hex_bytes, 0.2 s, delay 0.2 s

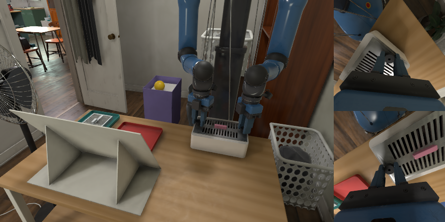R 135 473 746, 0 100 0, 83 0 -56, 27. L 312 472 693, 0 100 0, 23 0 -97, 27. Base. Camera 562, 0 49 87, 100 0 0

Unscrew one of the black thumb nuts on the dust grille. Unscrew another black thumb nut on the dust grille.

7FF8047FF7F97FC2C0C578018018008137EC2C4C77800800800
